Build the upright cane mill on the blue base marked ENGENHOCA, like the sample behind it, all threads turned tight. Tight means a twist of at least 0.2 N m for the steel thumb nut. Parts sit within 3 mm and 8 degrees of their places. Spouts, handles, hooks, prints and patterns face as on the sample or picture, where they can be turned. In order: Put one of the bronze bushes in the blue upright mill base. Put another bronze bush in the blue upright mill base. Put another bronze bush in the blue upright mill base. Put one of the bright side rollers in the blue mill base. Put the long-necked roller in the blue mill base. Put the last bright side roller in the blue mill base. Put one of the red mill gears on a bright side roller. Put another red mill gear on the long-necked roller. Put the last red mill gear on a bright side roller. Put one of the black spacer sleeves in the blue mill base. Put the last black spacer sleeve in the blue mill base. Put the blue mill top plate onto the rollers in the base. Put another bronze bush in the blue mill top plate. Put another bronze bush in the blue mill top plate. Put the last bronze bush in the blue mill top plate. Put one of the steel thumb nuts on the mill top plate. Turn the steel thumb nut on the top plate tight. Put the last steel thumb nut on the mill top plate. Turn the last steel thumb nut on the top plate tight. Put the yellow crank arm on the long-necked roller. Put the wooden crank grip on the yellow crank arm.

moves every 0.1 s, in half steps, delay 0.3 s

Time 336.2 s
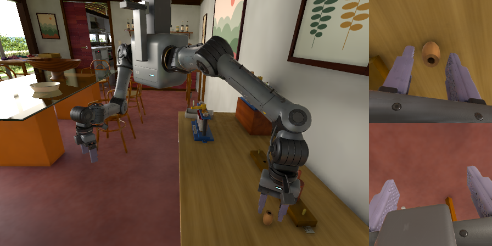C523 R387631441500600500426500568094e396595528 L566615353500600500411499546044e521509403

hold
hold
hold
L499498499500500500469
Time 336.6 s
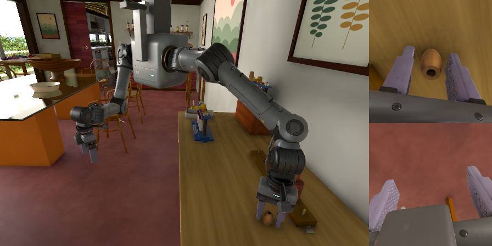C523 R387631441500600500426500568094e396595528 L566621353500600500411500545044e522513403

hold
L500500500
hold
hold
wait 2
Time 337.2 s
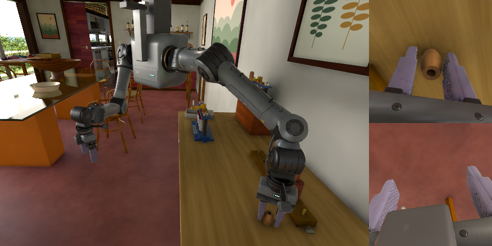C523 R387631441500600500426500568094e396595528 L566621353500600500411500545029e522513403

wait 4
L499502501
hold
hold
L499480504
L499456507
L495432511
L494418521
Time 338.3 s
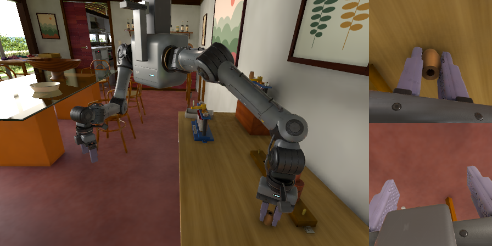C523 R387631441500600500426500568094e396595528 L566621353500600500411500545024e522513403

L490412529e462426508
L490412534
L490412534
L490412534
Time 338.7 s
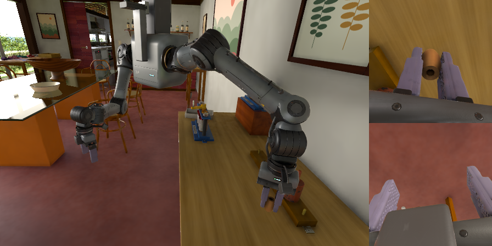C523 R387631441500600500426500568094e396595528 L565607356500600499411500546024e516502403

L490412534
L488412533
L490414531501502499500
L490420531
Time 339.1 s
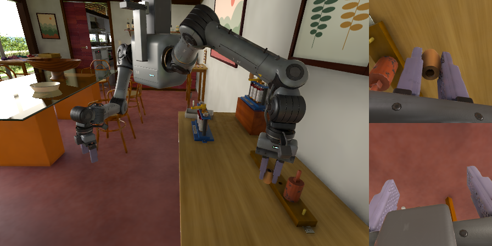C523 R387631441500600500426500568094e396595528 L563587363500600499411500545024e507487406

L491440527
L492462523
L496482513
L499494504
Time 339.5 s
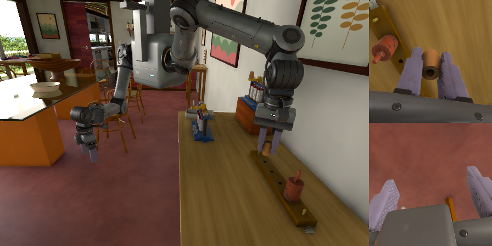C523 R387631441500600500426500568094e396595528 L560568370501600499411501546024e500476411

hold
hold
B500499500
B498496500
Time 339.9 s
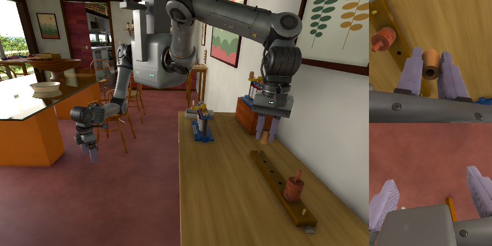C523 R387631441500600500426500568094e396595528 L559562374500600500411500546024e497473413

B494489500
B490481500
B486473501
L499504504 B482466501
B479460501
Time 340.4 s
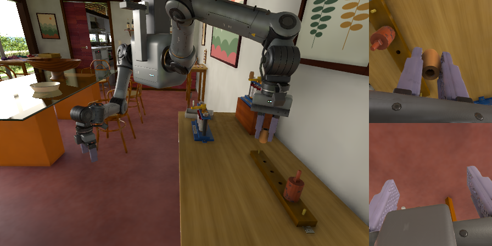C523 R387631442500600500426500568094e395595530 L559562375500600500411500546024e496473415

B476455501
B474450501
B472446501
B470443501
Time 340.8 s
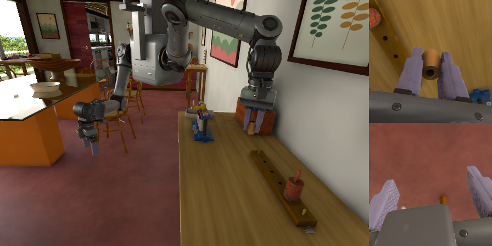C523 R381631458500600500426500568094e390595546 L554562391500600500411500546024e491473431

B469441501
B469440502
B469441502
B470442501
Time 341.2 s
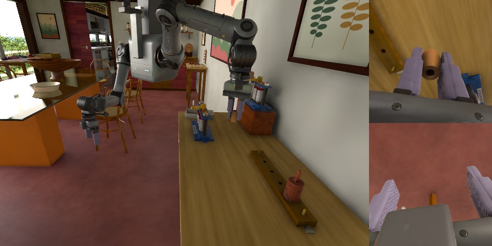C523 R372631483500600500426500567094e380595571 L545563417500600500411500546024e483473456

B471443501
B472446501
B474450501
B477456501
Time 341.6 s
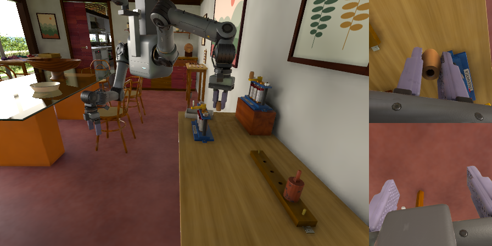C523 R362631512500600500426500567094e370595599 L535563446500600500411500545024e473473485

B480462501
B483467501
B486474501
B490482500
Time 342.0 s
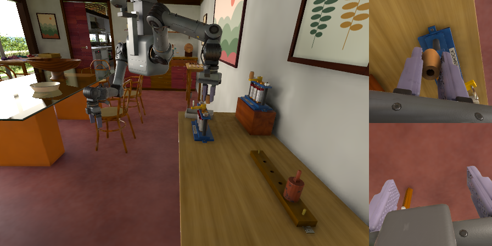C523 R353631536500600500425500567094e361595622 L526563470500600500411500545024e464473508

B494490500
hold
hold
hold
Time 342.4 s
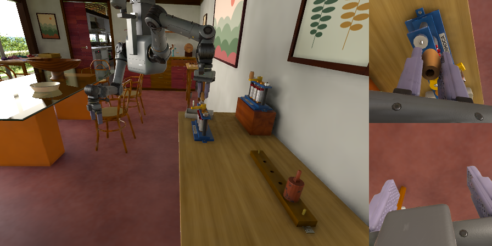C523 R349631548500600500425500567094e356595635 L522563484500600500411500545024e460473521

hold
hold
L489496523
L479488546
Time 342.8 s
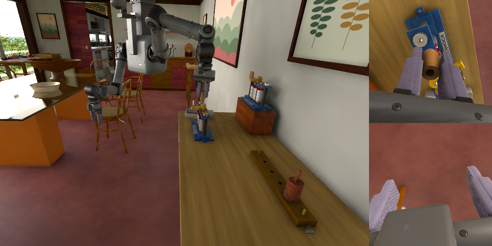C523 R349631548500600500425500567094e356595636 L522563484500600500411500545024e459473522

L467484568
L459488582501502501500
L463510575
L474534557
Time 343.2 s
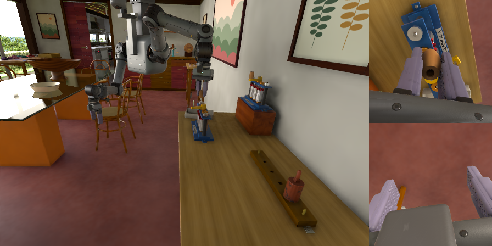C523 R349631548500600500425500567094e356595636 L520561489500600500411501545024e455472523

L484542532
L495540511
L501524501
hold
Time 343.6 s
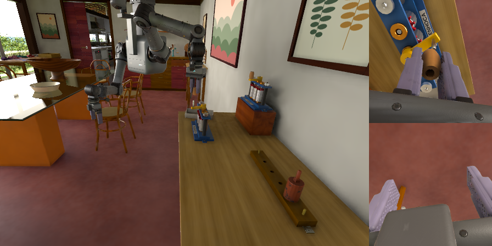C523 R349631549500600500425500567094e356595636 L512564504500600500411500546024e443472524

hold
hold
hold
hold
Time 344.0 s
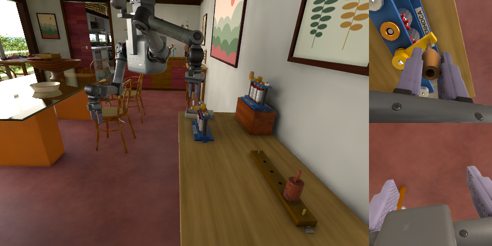C523 R349631548500600500425500567094e356595636 L512569506500600500411500546024e443475522

L500498497
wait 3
L501502499
L503508497
L501510499
L500510500
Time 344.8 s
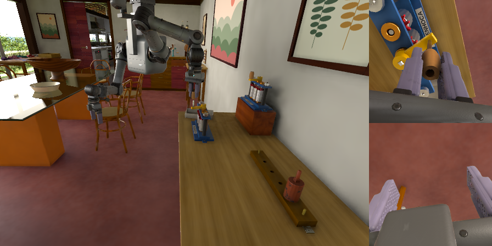C523 R349631548500600500425500567094e356595636 L512569505500600500411500546024e443475523

L500512500
L500512500
L500510500
L500510500
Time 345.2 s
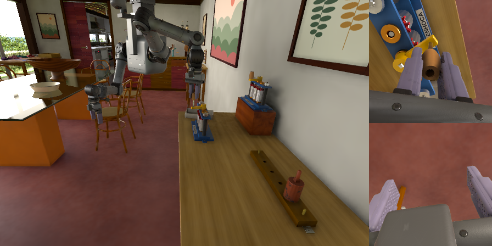C523 R349631548500600500425500567094e356595636 L512571505500600500411500546024e444476522

L500510500
L500510500
L500510500
L500510500
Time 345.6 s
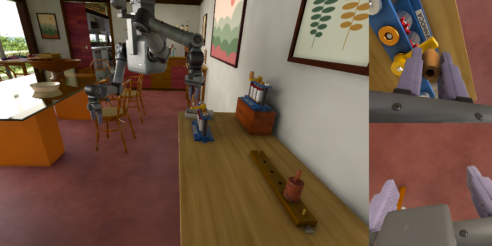C523 R349631548500600500425500567094e356595636 L512573505500600500411500546024e444477521

L500510500
L499510501
L499510501
L500510500
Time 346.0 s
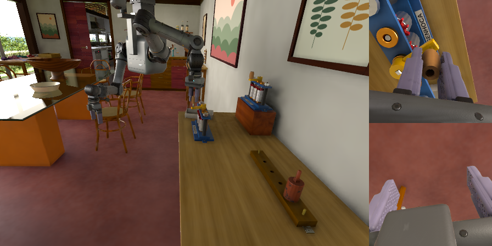C523 R349631548500600500425500567094e356595636 L512575505500600500411500546024e444478520

L500510500e503498500
L500510500
L500510503
L500512503
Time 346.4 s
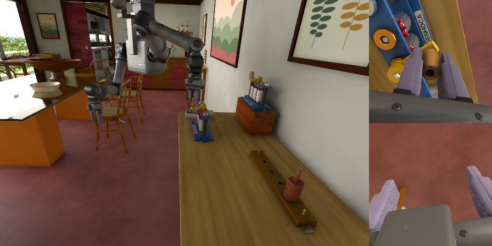C523 R349631548500600500425500567094e356595636 L512578505500600500411500546024e444479520

hold
L500504500
hold
hold
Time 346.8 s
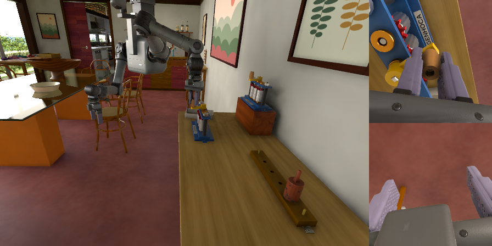C523 R349631548500600500425500567094e356595636 L512580505500600500411500546024e445480519

hold
L500500500500500500514
hold
hold
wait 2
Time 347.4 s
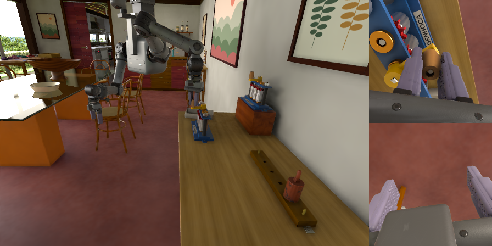C523 R349631548500600500425500567094e356595636 L512581506500600500411500546024e445480519

hold
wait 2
L499480499500500500540
L499456499500500500540
L498436496500500500540
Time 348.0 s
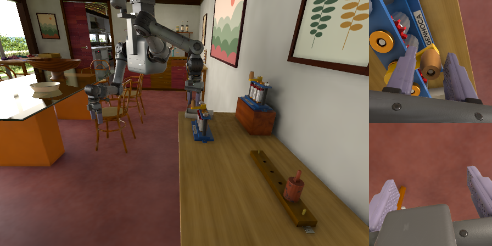C523 R349631548500600500425500567094e356595636 L512581506500600500411500546038e445480519

L494424492500500500540
L482422478500500500540
L471428464500500500540
L465436456500500500529
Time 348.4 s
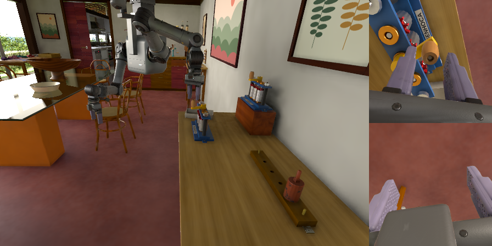C523 R349631548500600500425500567094e356595636 L511570505500600500411500546040e443476522

L465444456
L472460463
L479474472
L488488486
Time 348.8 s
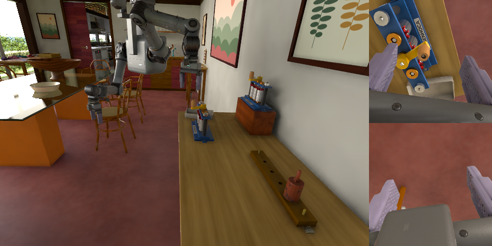C523 R349631548500600500425500567094e356595636 L505554497500600500411500546090e439468528

hold
hold
hold
hold
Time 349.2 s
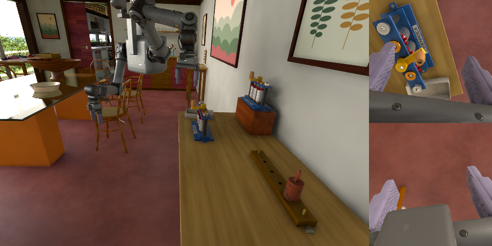C523 R349631548500600500425500567094e356595636 L501549492500600500411500546090e438465531

hold
hold
L501502501
hold
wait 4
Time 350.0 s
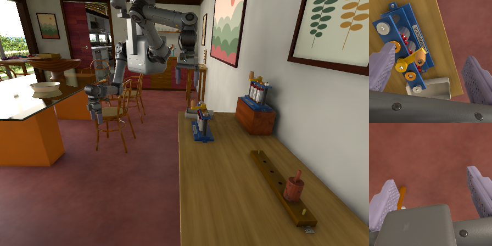C523 R349631548500600500425500567094e356595636 L501550492500600500411500546090e438465531

hold
hold
hold
hold
